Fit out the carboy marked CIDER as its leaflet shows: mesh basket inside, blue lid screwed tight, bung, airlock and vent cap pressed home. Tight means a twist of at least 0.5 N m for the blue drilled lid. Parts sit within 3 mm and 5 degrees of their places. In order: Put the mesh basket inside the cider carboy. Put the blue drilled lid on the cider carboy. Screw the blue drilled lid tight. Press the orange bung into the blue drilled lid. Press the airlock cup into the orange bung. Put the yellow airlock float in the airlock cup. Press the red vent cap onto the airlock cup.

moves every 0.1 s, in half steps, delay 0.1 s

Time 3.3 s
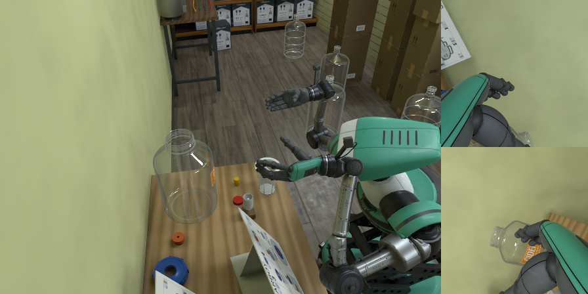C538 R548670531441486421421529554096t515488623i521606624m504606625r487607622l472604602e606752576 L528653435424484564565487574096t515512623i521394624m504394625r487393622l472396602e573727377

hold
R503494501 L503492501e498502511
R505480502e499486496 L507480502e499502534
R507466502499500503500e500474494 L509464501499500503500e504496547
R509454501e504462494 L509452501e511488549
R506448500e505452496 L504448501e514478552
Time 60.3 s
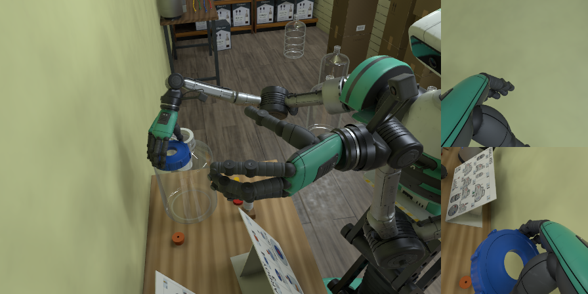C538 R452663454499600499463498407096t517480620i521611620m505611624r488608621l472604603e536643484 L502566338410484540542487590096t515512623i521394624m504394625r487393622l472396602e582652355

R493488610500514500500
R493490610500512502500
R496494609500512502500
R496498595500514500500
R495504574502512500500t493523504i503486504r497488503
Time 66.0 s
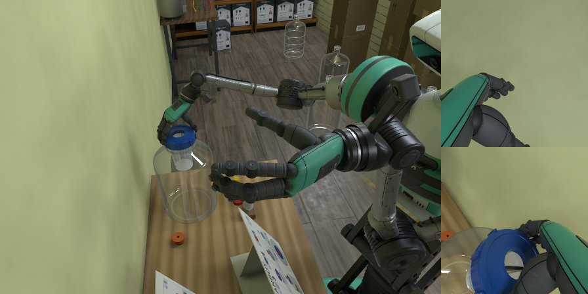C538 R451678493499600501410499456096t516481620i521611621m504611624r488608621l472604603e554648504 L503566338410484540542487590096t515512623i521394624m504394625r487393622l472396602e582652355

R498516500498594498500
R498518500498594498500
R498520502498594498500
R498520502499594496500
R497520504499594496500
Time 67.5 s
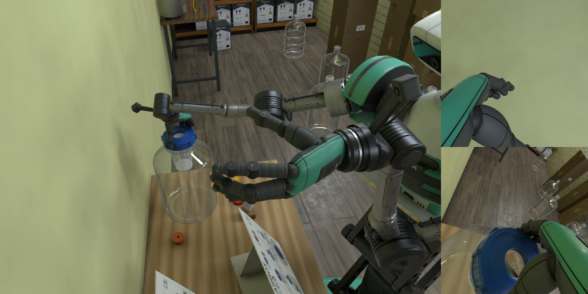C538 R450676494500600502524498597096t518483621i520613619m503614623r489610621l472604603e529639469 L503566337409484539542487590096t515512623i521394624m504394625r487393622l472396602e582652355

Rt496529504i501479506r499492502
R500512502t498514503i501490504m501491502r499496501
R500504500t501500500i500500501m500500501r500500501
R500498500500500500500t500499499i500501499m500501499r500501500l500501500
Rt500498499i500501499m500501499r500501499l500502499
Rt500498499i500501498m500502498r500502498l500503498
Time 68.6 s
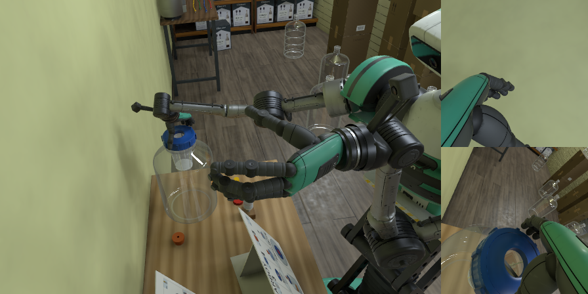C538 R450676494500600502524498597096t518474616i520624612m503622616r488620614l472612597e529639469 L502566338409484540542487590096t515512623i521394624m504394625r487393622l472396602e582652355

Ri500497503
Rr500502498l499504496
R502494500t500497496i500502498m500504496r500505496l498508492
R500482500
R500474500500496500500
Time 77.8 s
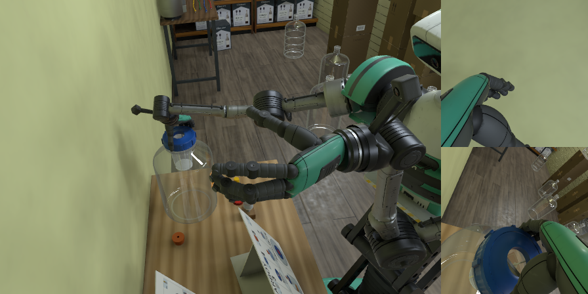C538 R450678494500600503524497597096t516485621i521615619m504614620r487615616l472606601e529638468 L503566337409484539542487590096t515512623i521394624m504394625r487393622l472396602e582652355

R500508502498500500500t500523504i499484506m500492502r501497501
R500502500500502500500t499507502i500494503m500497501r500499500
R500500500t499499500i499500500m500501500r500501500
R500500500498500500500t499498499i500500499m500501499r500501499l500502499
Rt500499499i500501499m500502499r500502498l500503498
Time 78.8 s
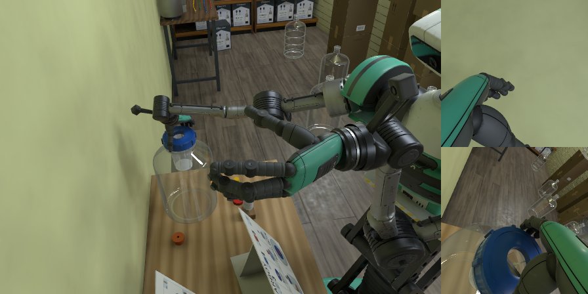C538 R450678493500600503524497597096t516473616i521624612m504623615r487624610l471616593e529639468 L502566338409484540542487590096t515512623i521394624m504394625r487393622l472396602e582652355

Rt499498498m500501500
R500498500t498497497i500502498m500503497r500502498l500503497
R500486500t499496496i500504497m500504496r500504497l499503496
R500472500r500504497
R502466502498492500500
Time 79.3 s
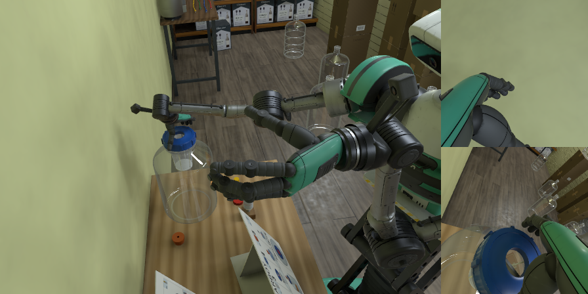C538 R450676493500600502524498597096t515466609i521627610m504627611r487627607l470622587e529638468 L502566338409484540542487590096t515512623i521394624m504394625r487393622l472396602e582652355

R502468502496482499500
R500480502496462499500
R500490500498442500500
R502496500500426502500
R502496498500414502500
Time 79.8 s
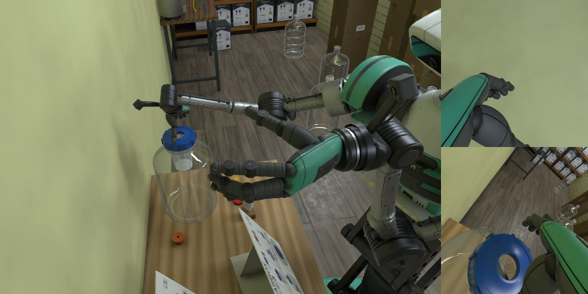C538 R450671493501600500490500600096t515465608i521628609m504628610r488629606l470621588e533644476 L502566338410484540542487590096t515512623i521394624m504394625r487393622l472396602e582652355

R502494498500410502500e552524586
R502494498500408502500
R503496496500408502500
R503496496499408504500
R502496498497408504500
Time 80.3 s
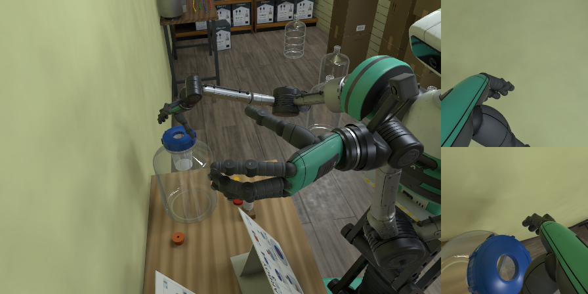C538 R450671492501600501418500558096t515465608i521628609m504628610r488629606l470621588e548650497 L502566338410484540542487590096t515512623i521394624m504394625r487393622l472396602e582652355

R504496501498408502500
R504496503498408502500
R502498502498410502500
R501498504498410502500
R501498504498412502500
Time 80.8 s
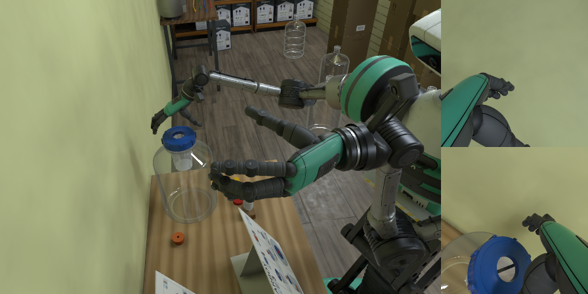C538 R452671492500600501403501475096t515465608i521628609m504628610r488629606l470621588e555648505 L503566338410484540542487590096t515512623i521394624m504394625r487393622l472396602e582652355

R502500502498422502500
R500502502498438502500
R500500500500464502500
hold
R502500500500498500500
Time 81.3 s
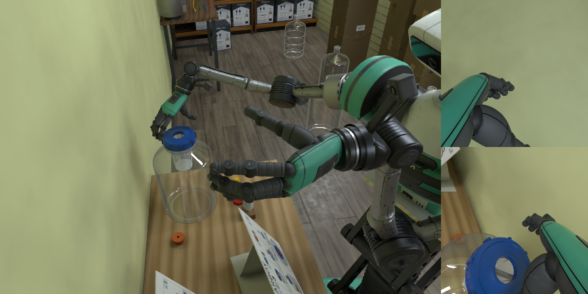C538 R452671492499600500430500428096t515465608i521628609m504628610r488629606l470621588e547642500 L502566338409484539542487590096t515512623i521394624m504394625r487393622l472396602e582652355

hold
hold
R500510502
R499520504
R500530502
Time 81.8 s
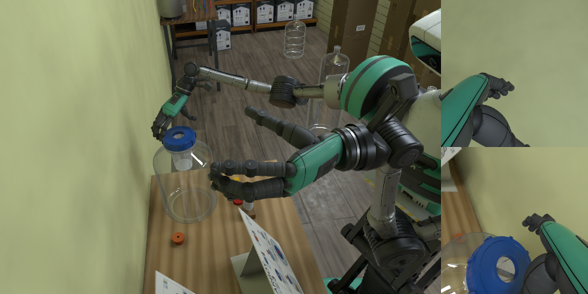C538 R452672493499600500431500428096t515465608i521628609m504628610r488629606l470621588e547642500 L502566338409484540542487590096t515512623i521394624m504394625r487393622l472396602e582652355

R500534502t500503503i500496503m500497502r500497502l501499501
R500530502t500504503i500497502m500499501r500496503
R500520500t500511507i500493503m500497501
R500510500t500503502i500499500m501500500
Rt500507504i500496502m500497501
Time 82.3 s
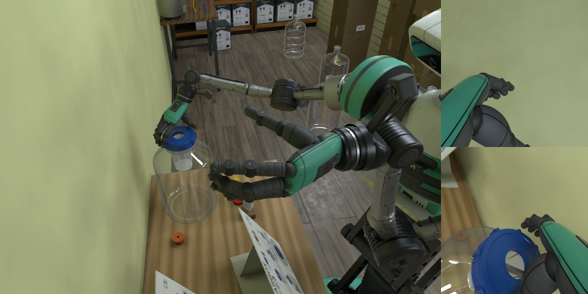C538 R452680493500600500431500428096t515472613i521622612m504626611r488625609l471619591e547645500 L502566338409484540542487590096t515512623i521394624m504394625r487393622l472396602e582652355

Ri500498502m500498501r500496504l500499501
Rt500502501i500498502m500499501
Rt500499499i500501500r500496503l500498502
Rt500499500i500501500
Rr500499501
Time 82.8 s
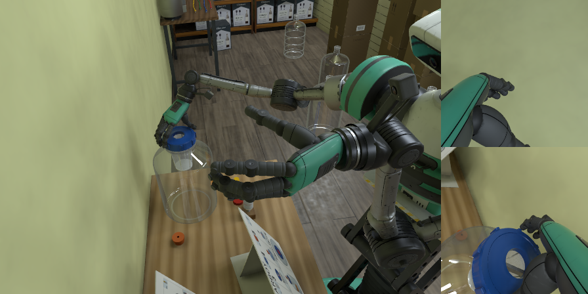C538 R452680493500600500431500428096t515473614i521622613m504625612r488620613l472616593e547645500 L502566338409484540542487590096t515512623i521394624m504394625r487393622l472396602e582652355

hold
Rt500501501i500499501m500499501r500499501
Rt500502501i500498501m500498501r500498501l500499501
Rt500504502i500496502m500497502r500497502l500498501
Rt500500501i500499501m500499501l500498502
Rt500504503i500495504m500495505r500493505l500493505
Rt500501502i500491507m500490508r500488506l500490508
Rt500498498i500489507m500489508r500488505l500490507
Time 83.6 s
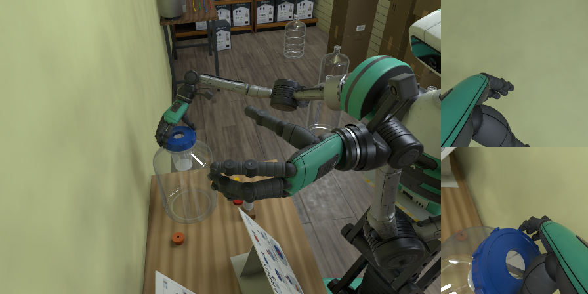C538 R452680493499600500431500428096t515476616i521619616m504622615r488617616l472613596e547645500 L502566338409484540542487590096t515512623i521394624m504394625r487393622l472396602e582652355

Ri500502498m500488507r500494503l500495503
Rt500506502i500493503m500500499r500501500l500501499
Rt500519507i500487504m500499498
Rt501531509i500480507m500495499
Rt500530507i500477507m500490501
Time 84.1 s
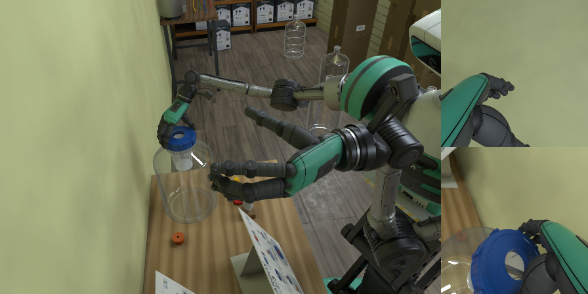C538 R452679493499600500431499428096t516479618i521616619m504613621r488608621l472606601e547645500 L502566338409484540542487590096t515512623i521394624m504394625r487393622l472396602e582652355

Ri501478507m499486503r499493502l500499501
R500502498t500526505m499485503
hold
Ri502479506
hold
R500508500t498526505
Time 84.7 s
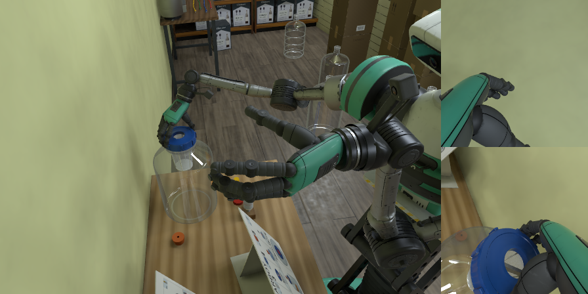C538 R452679493499600500431499428096t516482620i519613620m504612621r488608621l472605602e547645500 L503566338409484540542487590096t515512623i521394624m504394625r487393622l472396602e582652355

R500514498500504500500
R500514498500522498500
R500512500500544498500
R498514500500566498500
R498514498500584498500t499524504i503480506m499485503
R498514498500592498500
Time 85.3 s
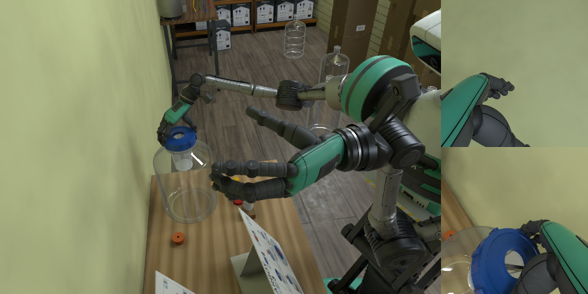C538 R452679493500600500412500452096t515482620i519613620m505613621r488608621l472605602e553648504 L503566338410484540542487590096t515512623i521394624m504394625r487393622l472396602e582652355

R498516498498594498500
R496516497498594498500t498523504m499483503r499493502
R496518497501592496500
R496518499501592496500
R496520499499592496500t498522504
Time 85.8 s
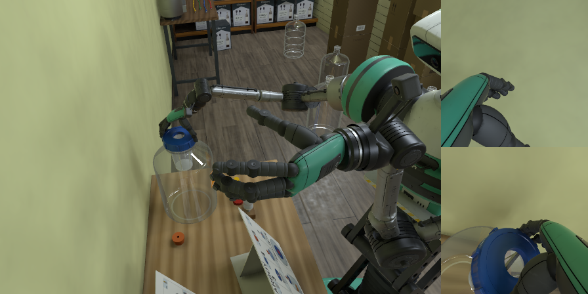C538 R451679493499600500406499535096t515483620i520614620m505613621r488609620l472605602e556651503 L503566338410484539542487590096t515512623i521394624m504394625r487393622l472396602e582652355

R496518499499578496500
R498518500499558494500
R498518500499532494500t498521504i503479506m498482503r499492502
hold
hold
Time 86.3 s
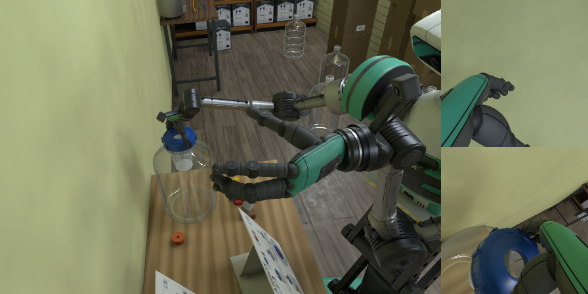C538 R451679493498600501443498582096t515483620i520614620m505613621r488609620l472605602e546653493 L503566337409484539542487590096t515512623i521394624m504394625r487393622l472396602e582652355

R500508500498500498500t499517504i502485505m499487503r499495502
R500500500500500500500t499505502i501495502m500496501r500498501
R498500500t500499500i500501500m500501500r500501500
Rt500499499i500502499m500502499r500502499l500502499
Rt500500499i500502498m500503498r500503498l500503498
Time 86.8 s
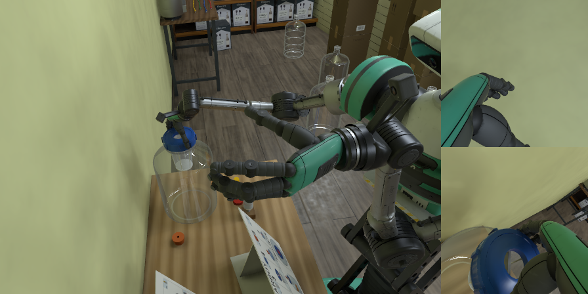C538 R450679493498600502443497582096t515480619i519614620m505613622r488608621l472605602e546653493 L502566338409484540542487590096t515512623i521394624m504394625r487393622l472396602e582652355

Rt500499498i501502498r500503498l500503498
Rt500496498i501505496m500505496r500508495l501505496
Rt502489493i502511492m500509493r500513491l500510492
Rt499491494m499508494
Ri501504497r499507494
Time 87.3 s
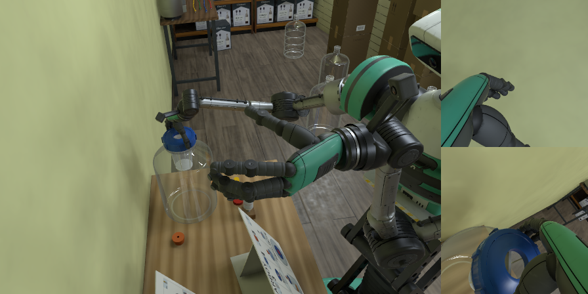C538 R450679493498600502443498582096t516475617i520620615m505620617r488617615l472610598e546653492 L502566338409484540542487590096t515512623i521394624m504394625r487393622l472396602e582652355

Rt499499499l499505495
R502496500t500498497i500501499m500503497r499505496l498507493
R500486500t501496496i500503497m500504496l498507493
R498476500t500497496r500504497l499504495
R498470500498492498500m500502499l500502497
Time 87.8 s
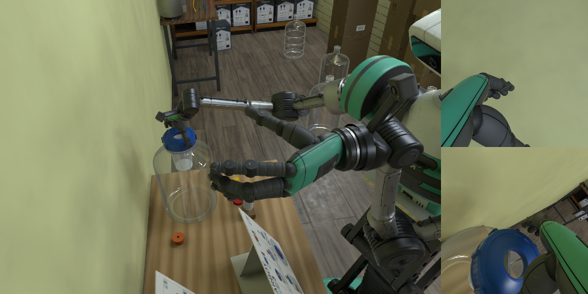C538 R450678493498600502443498582096t515467610i521626610m504627611r487627607l470621588e546652493 L502566338409484540542487590096t515512623i521394624m504394625r487393622l472396602e582652355

R498470498498482498500l500501499
R500480498498462498500
R502492498500446500500
R502496500500454502500
R502498500500464502500
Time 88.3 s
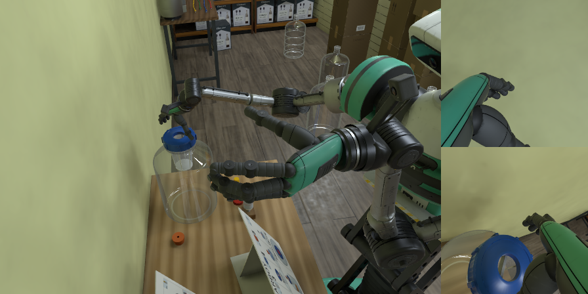C538 R450672492500600501424500565096t515466608i521628608m504629610r487629606l470624585e548650497 L502566338410484540542487590096t515512623i521394624m504394625r487393622l472396602e582652355

R502498500500458500500
R502498498500452500500
R500498498500468502500
hold
R500500500498498500500
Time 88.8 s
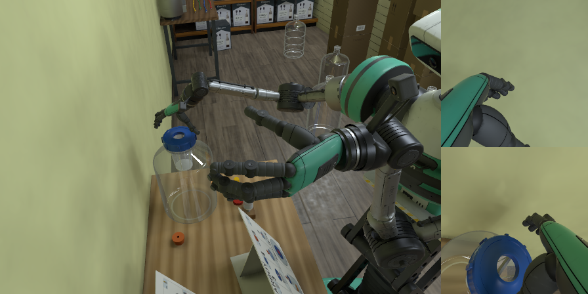C538 R451672492500600501406499533096t515466608i521628608m504629610r487629606l470624585e553650502 L502566338410484540542487590096t515512623i521394624m504394625r487393622l472396602e582652355

hold
hold
R502510502
R502520502
R500528502
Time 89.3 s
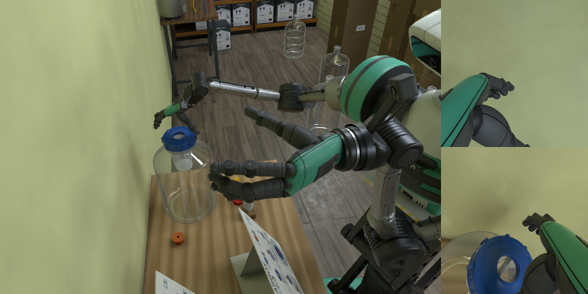C538 R450672492500600500405500532096t515466608i521628608m504629610r487629606l470624585e554650503 L502566338409484540542487590096t515512623i521394624m504394625r487393622l472396602e582652355

R500528502t500501502i500498502m500497503r500498502l501497503
R502524500t500503504i500496504m500496503r500496504
R500516500i500498502m500498501l501498503
Rt500506503i500497502m500497501
Rt500501500m500499501l500501500
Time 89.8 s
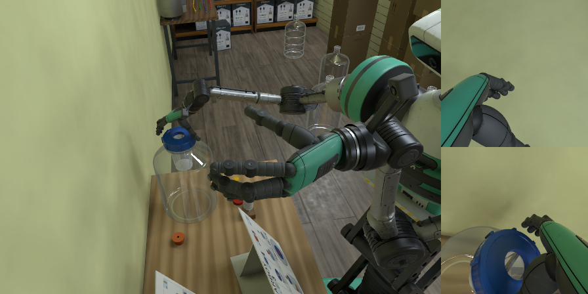C538 R451680493500600500405500533096t515468611i521625611m504625613r487626609l471621588e555652502 L502566338409484540542487590096t515512623i521394624m504394625r487393622l472396602e582652355

Rt500503501i500497502r500495503l501496504
Rt500509505i500493503m500497501r500495504l501495505
Rt500501502i500497503m500496504r500495504l501497503
Rt500502503i500493506m500491507r500492506l500495504
Rt500493495i500493506m500490508r500487508l500491507
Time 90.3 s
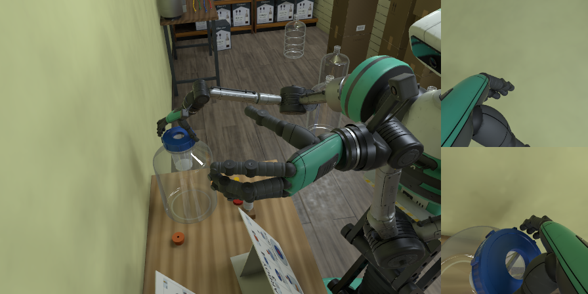C538 R451680492500600500405500533096t515474614i521619614m504622614r487620613l472615594e555652502 L502566338409484540542487590096t515512623i521394624m504394625r487393622l472396602e582652355

Ri500489508m500487508r500487507l500489508
Ri500488507m500488506r500494503
Rt500511507i500495501m500499499r500498500l500501499
Rt500523512i500490502m500499498r500502499
Rt501532513i499486502m500497498r500500499
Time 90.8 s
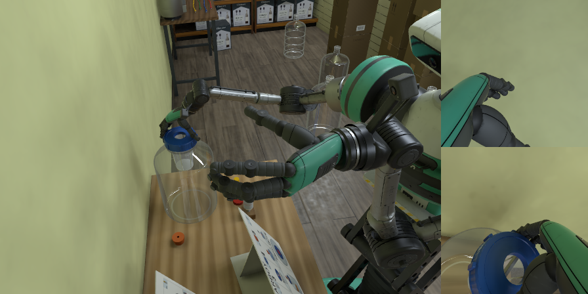C538 R450679493499600500405499533096t515469612i521610622m504607625r487608621l473603603e555652502 L502566338409484540542487590096t515512623i521394624m504394625r487393622l472396602e582652355

Rt500524507i499485503r501494502
Rt500528506i499476506m500485503r501491503l499500500
Rt499528506m500485504l499498501
Ri499476507r501491503l499499501
Rt498527505i499475506m501485503r501490503
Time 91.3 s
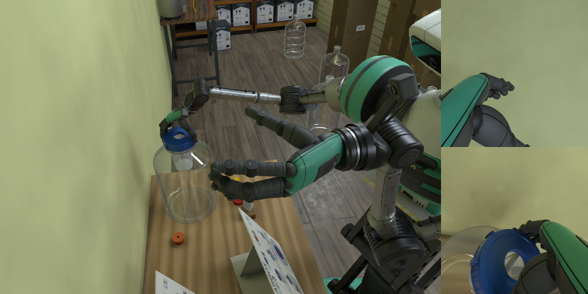C538 R451679493501600500405501532096t516480619i522610621m503610623r487611620l473602604e555652502 L502566338409484540542487590096t515512623i521394624m504394625r487393622l472396602e582652355

Rt497526505
R500510498
R500516498
R500522500t496524505i498473506r502489503
R500526500502502500500
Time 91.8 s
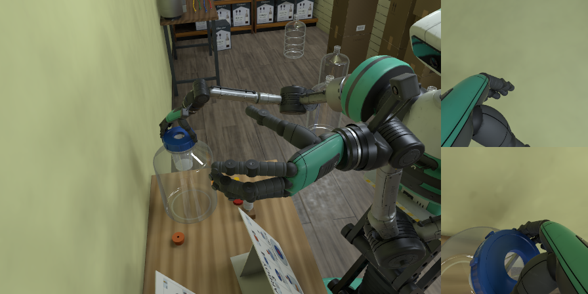C538 R451679493500600500405500533096t516480619i522610622m504610624r487610620l472602603e555652502 L503566338410484540542487590096t515512623i521394624m504394625r487393622l472396602e582652355

R500532498502512498500
R500536500500524498500t500535506i499479505m500488502r501494502
R500538500500530498500
R500540500500530498500
R498542500500528498500
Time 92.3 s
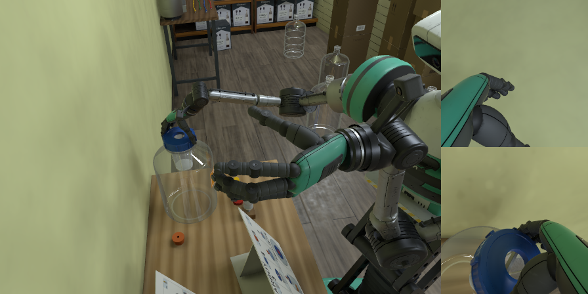C538 R451680493499600500412499548096t516481620i522612621m503611623r487612620l472602603e553653500 L504566337410484539542487590096t515512623i521394624m504394625r487393622l472396602e582652355

R498542502500528498500
R498544502502530498500
R498544502503530496500
R496544501501530496500
R496544501501530496500
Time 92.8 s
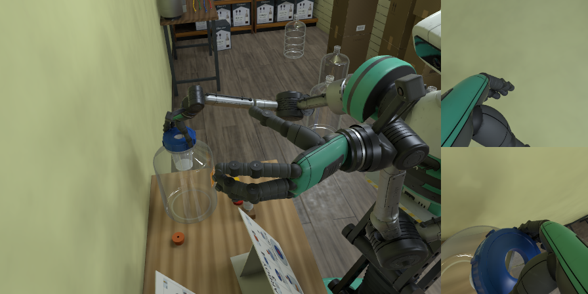C538 R451679493499600500428500569096t517481620i522613620m503612623r487612620l472602603e550654495 L504566337410484539542487590096t515512623i521394624m504394625r487393622l472396602e582652355

R498546502501530496500
R498546502501530496500
R498544502501530496500
R497544504501530496500
R499544504501524496500
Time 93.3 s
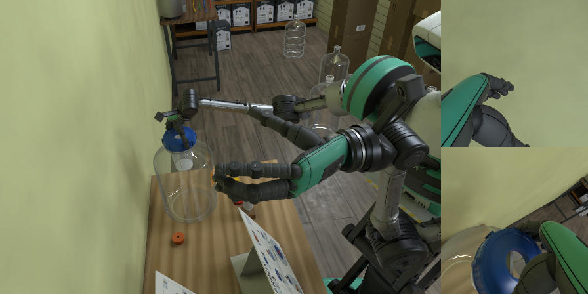C538 R450679493498600500447499585096t511482620i524613620m505613623r488614619l472602603e545654490 L504566337410484539542487590096t515512623i521394624m504394625r487393622l472396602e582652355

R493506505500496500500
R493506503
R493510503500500500500t502532505
Rt497533504m501486502r501492502
hold
